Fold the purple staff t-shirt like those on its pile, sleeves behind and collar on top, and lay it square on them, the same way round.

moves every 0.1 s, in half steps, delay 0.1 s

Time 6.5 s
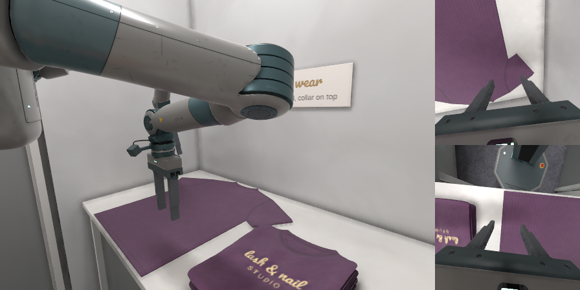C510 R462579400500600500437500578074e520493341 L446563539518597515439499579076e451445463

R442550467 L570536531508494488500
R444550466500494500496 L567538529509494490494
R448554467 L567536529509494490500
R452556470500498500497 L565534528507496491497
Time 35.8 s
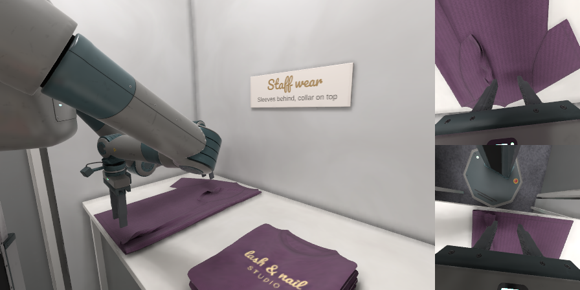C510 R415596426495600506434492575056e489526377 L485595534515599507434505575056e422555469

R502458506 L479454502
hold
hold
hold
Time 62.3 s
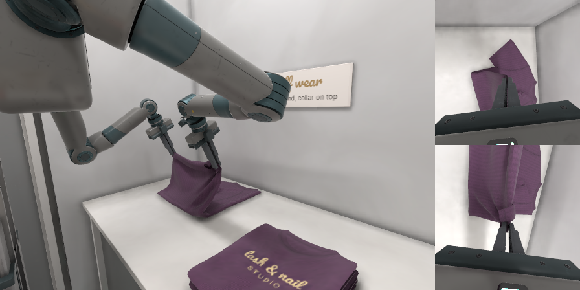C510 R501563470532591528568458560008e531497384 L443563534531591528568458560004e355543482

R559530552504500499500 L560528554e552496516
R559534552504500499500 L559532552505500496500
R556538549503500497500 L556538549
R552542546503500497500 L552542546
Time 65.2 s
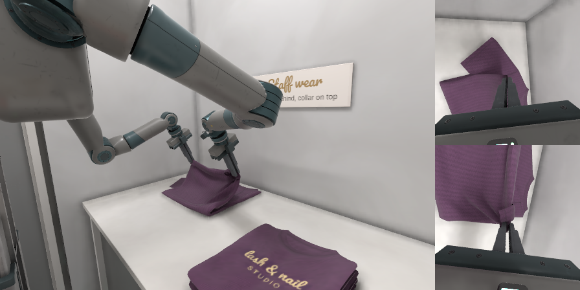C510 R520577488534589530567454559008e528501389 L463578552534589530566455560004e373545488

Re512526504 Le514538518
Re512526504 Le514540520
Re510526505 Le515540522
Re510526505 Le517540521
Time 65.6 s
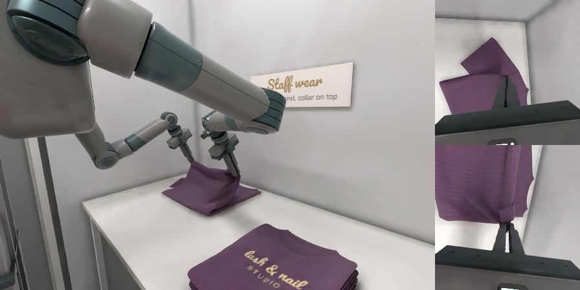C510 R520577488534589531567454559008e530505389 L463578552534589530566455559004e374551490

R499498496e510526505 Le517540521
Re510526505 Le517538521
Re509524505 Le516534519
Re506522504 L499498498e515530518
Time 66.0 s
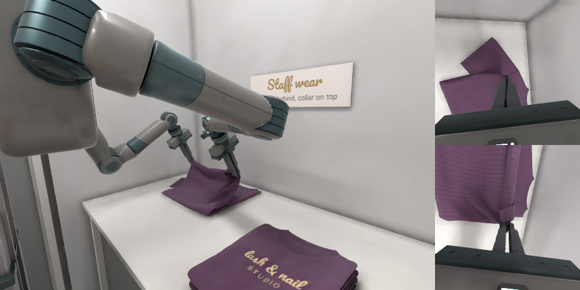C510 R520577488534589531567454559008e532509390 L463578552534589530566455559004e376558493

R501498497e504520505 Le515526516
Re504516505 Le513520512
hold
Re501508504 Le509508505
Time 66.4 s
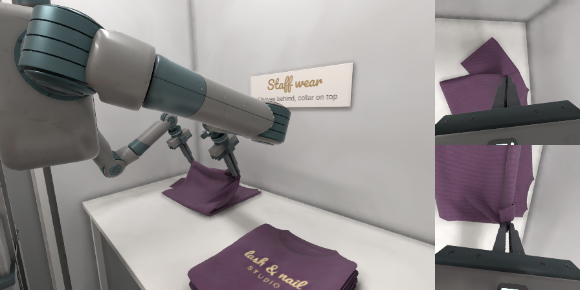C510 R520577488534589530567454559008e533513390 L463578552534589530566455560004e378563496

hold
R499500496
hold
hold
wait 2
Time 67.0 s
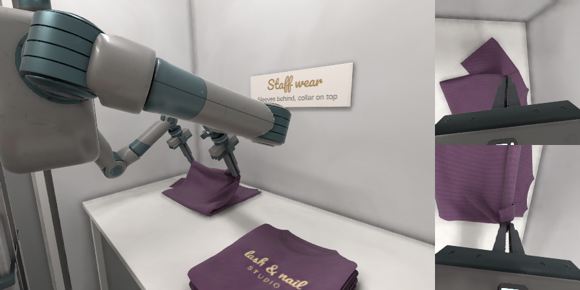C510 R520577488534589530567454559008e533514390 L463578552534589530567455560004e378564497

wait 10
R504502500 L503502501
R509506505498500501500 L507506506
R513514512 L513514512499500503500
R518522519497500503500 L520522518
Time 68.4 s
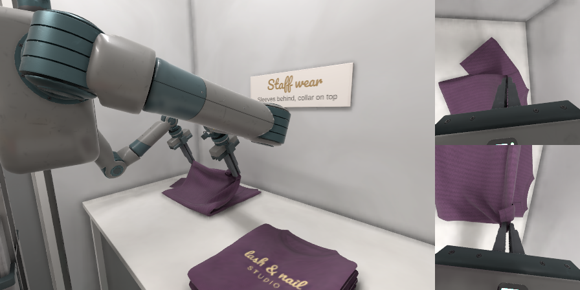C510 R521578488534589530567455559008e533514390 L464579553533589530567455560004e379564497

R525530527497498503500 L527532526497500503500
R532536533495498504500 L532538533497500503500
R535542536495500504500 L536542537495500504500
R536546537496500506500 L537546539496500506500
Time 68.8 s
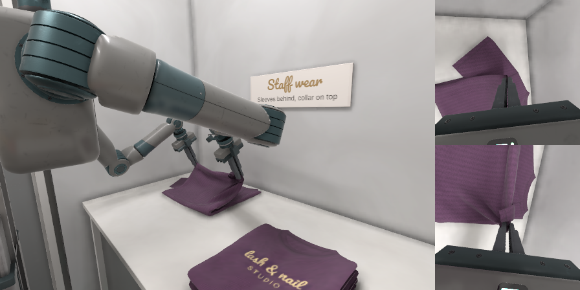C510 R525584493532591528567458561008e531515393 L468584557531591528568458560004e382562498

R536548537496500506500 L539548539496500506500
R538548537496500506500 L540550536498500505500
R537548535496500506500 L540550536496500506500
R537548535496500506500 L538550537494500507500
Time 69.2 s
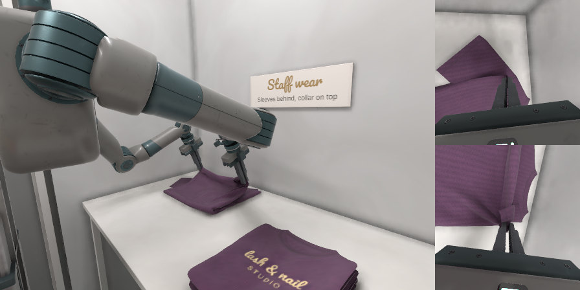C510 R531592500528593525569463562008e526516399 L475593564528593525569462562004e389559500

R535548536494500507500 L535548536492500507500
R533546534494500507500 L535546534495500509500
R528542528496500506500 L532542528494500507500
R525536520497500503500 L526536522496500506500
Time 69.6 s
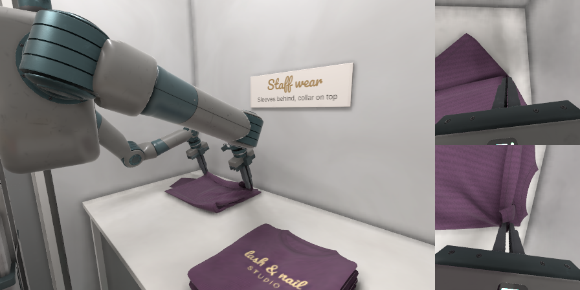C510 R537600506524595521571468563008e519518407 L481601570524595521571469563004e398554503

R518526514497500503500 L519524516498500505500
R514518509 L514516509
L508508503499500503500
hold
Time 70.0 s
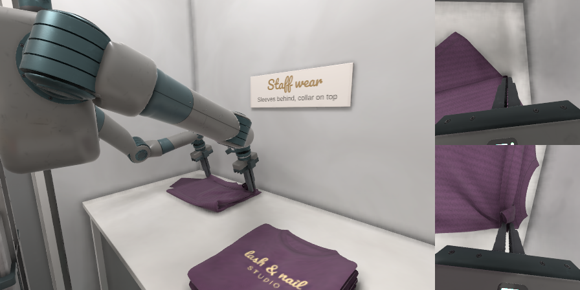C510 R541605509522596519571471564008e512519414 L484606573521596519572472563004e405549504

hold
hold
R499498498
hold
hold
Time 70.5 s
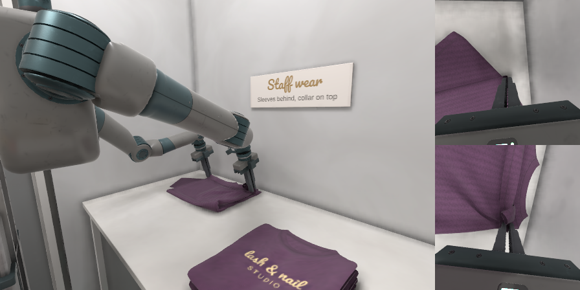C510 R541605509522596519571471564008e510519415 L485607573520596518572472564004e406548505

hold
hold
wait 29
R503498497502500499500 L503498501501500497500
R506498500503500497500 L506498504503500497500
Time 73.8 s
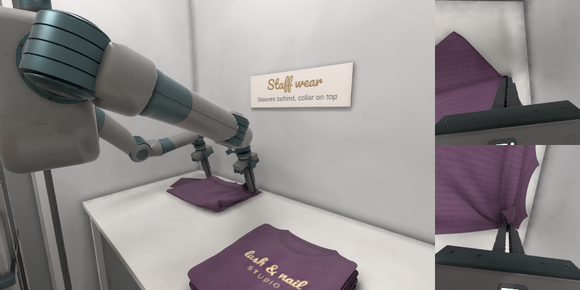C510 R541605510522596519571471564008e510519415 L484607573520596518572472564004e406548505

R510498503505500496500 L509498505505500496500
R510498503505500496500 L509496507505500496500
R510498505505500496500 L509498507505500496500
R510498503505500496500 L509498505504500494500
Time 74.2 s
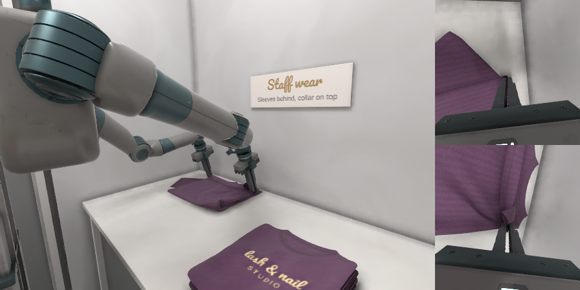C510 R542606510524595521571468563008e510519415 L486607575522595520571470563004e406548505

R507498502 L506498504
hold
hold
hold
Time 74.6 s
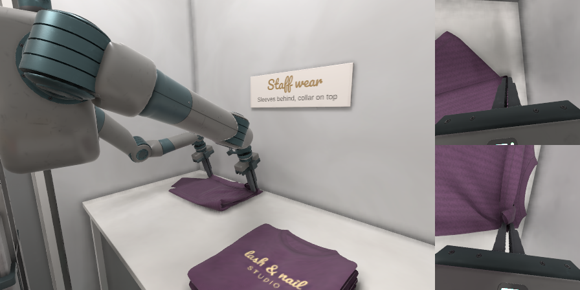C510 R544606511525594523570466563008e510519415 L487607576525595521571467563004e406548505

hold
hold
hold
R499496496
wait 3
R502496499501500497511 L502494499502498499511
R504494500501500497522 L504492500502498499522
R505490502503500497500 L507488502
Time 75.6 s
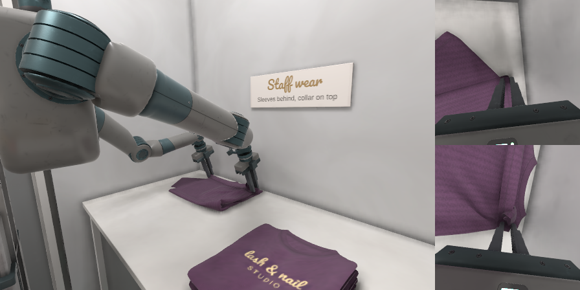C510 R544605512526594523570466563030e510519415 L487607576525594522570467563026e406548505

R503488503503500497506 L507486502502500499506
R503484501 L506484500503500497500
R502482499501500497506 L504482500503500497506
R502478499501500497500 L502478499503500497500
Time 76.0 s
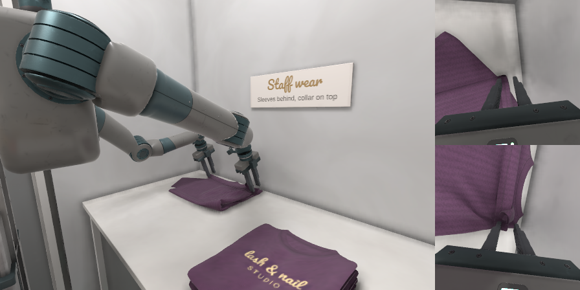C510 R545604513527593524570464562042e510518415 L488605577525594523570466563038e407548505

R501474497 L500474500
R498468494502500499500 L499468496
R496464491501500502500 L497464493500500500503e509496501
R492458484499500503500 L493458488
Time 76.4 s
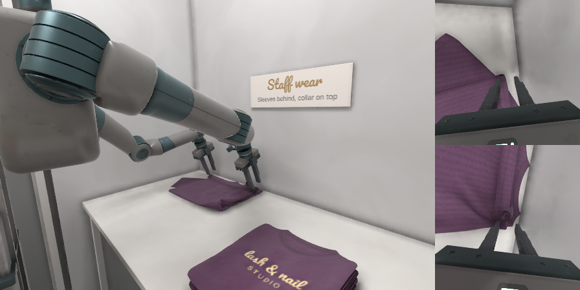C510 R545600513528593524569463562042e512517414 L488601577526593524570464562041e406548505

R486452482499500503504 L491454482
R482450477497500503500 L488452479499500503500
R478452476497498503500 L487450477499498503504
R476458471493488503500 L485454472494488500500
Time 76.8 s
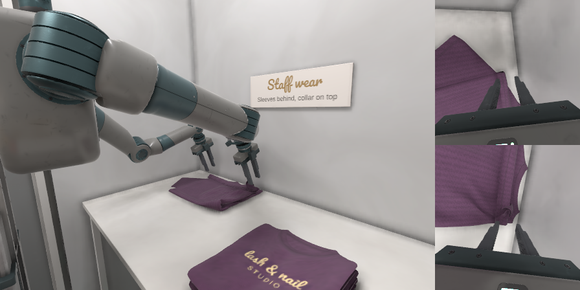C510 R543593510527593524570464562046e517514411 L487594575526594523570465563045e405549505

R472462466489476500500 L483456468489476500500
R468466457487466499500 L480460460487466499500
R461466451486462497504 L480462454487462499505
R458468443484462498500 L477464447486462497500
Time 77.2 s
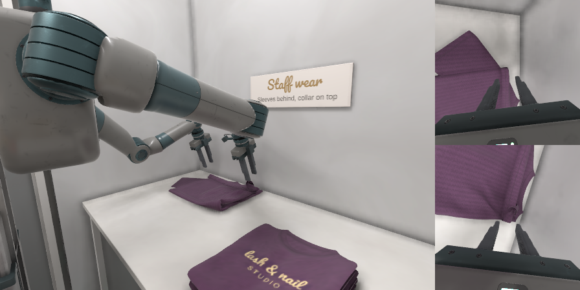C510 R538587505524595522561468573046e523511406 L484588570523595522561468573050e405549504

R456472442485464500500 L476466445486464497500
R467480455489474500500 L481476458488474498500
R481490473
hold
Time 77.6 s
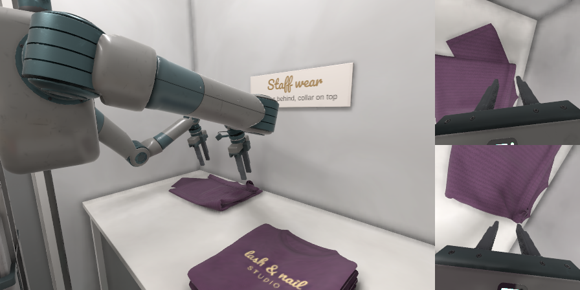C510 R532583497521596519546473585050e529508401 L481583562521596519545473585050e405553501

hold
R499498496
L499496496
hold
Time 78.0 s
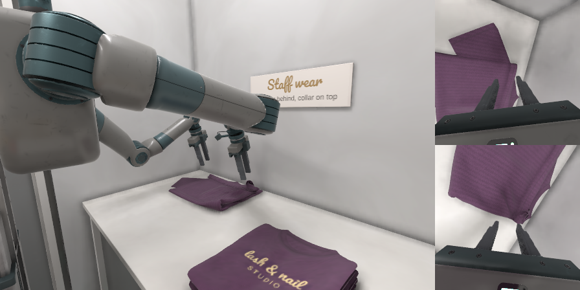C510 R532583497521596519545474586050e529508400 L481583562521596518545474586050e405553501

hold
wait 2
R496498495500496500500
R491498488497492499500
R485498482497486499500
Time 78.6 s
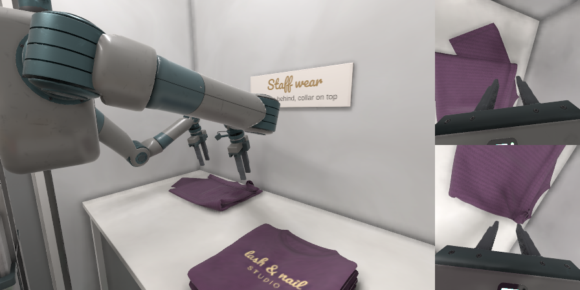C510 R531583497521596519544474586050e529508400 L481583562521596518545474586050e405553501

R478500476497482499500
R471502470497474497500
R463504465495468498500
R459504460493464498500
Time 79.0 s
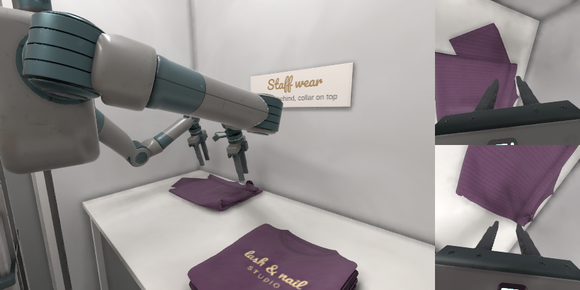C510 R528583494520596519536475590050e531508397 L481583562521596518545474586050e405553501

R458506458493462498500
R459506460492462497500
R459508460492462497500
R459508462492462497500e507508484
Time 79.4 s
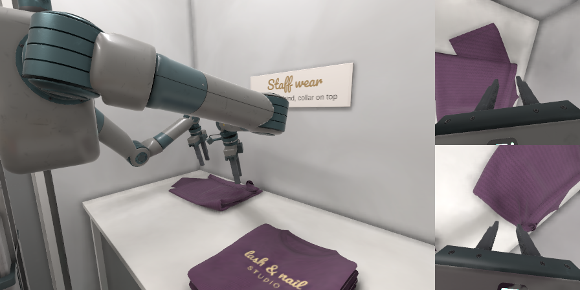C510 R522584488517597519516478596050e534507393 L481583562521596518545474586050e405553501

R460510464493462498497
R463512465493460498500
R465512466493460498500
R465512466495460498500
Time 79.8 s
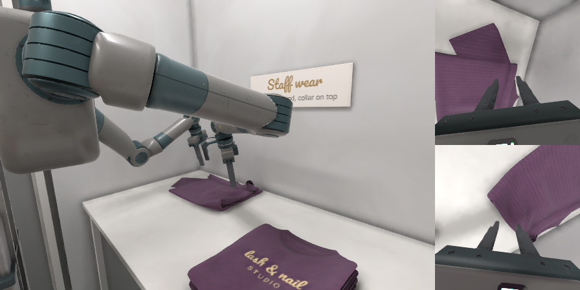C510 R515586482515597519494482598047e535508390 L481583562521596518545474586050e405553501

R464512469495462498500
R465514471497460497500
R466516473497460499500
R466518475497460499500
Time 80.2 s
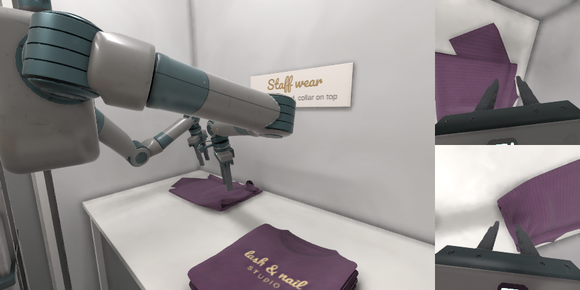C510 R510588477512597519472485595047e536508388 L481583562521596518545474586050e405553501

R466520475497462499497
R469522476497462499500
R470522478497464499500
R473520481497466499500
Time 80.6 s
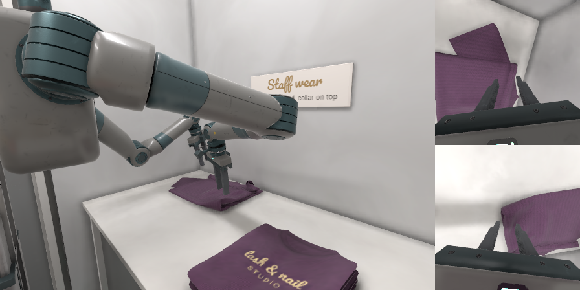C510 R504592474509598520451486586044e537509386 L481583562521596518545474586050e405553501

R477516485497472499500
R483512489498478501500
R488510492500484500500
R493504494
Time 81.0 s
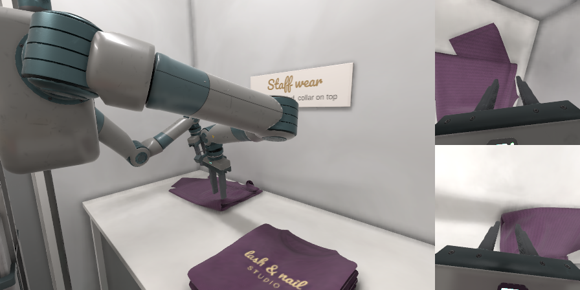C510 R500595471506598520437488577044e537510386 L481583562521596518545474586050e405553501

hold
R499498496
hold
hold
hold
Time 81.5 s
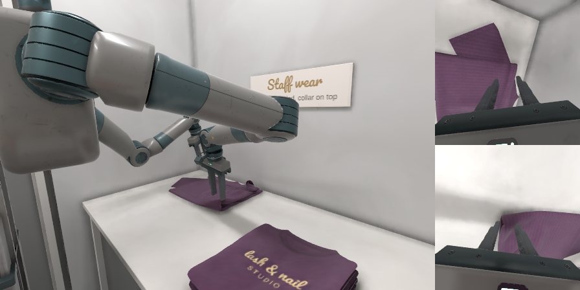C510 R500596471505598521434488574044e537510385 L481583562521596518545474586050e405553501

L506496493500498500500
L516496487499496498500
L532496477497494499500e521490498
L545496467497490497500e524486501
L559494458494486496500e527482504
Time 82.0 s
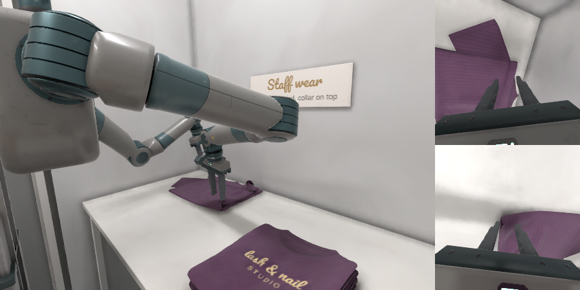C510 R500596471505598521434488574044e537510385 L484583560521596518542474587050e407552500

L569496447493484494500e533480502
L578496437491482495500e539476500
L586496428491478495500e543472500
L589496420490474495500e547470499
